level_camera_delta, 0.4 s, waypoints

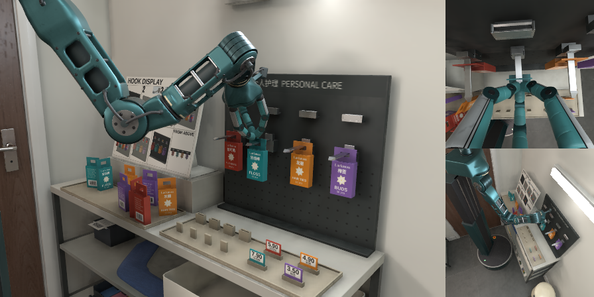R 77 160 931, 29 90 33, 29 25 -92, 0, tips 0 -7 153, 7 4 153, -7 4 153. Base. Camera 427, 0 21 98, 100 0 0

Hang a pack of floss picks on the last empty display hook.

R503511507500494496501t500512494i487493492m514492491
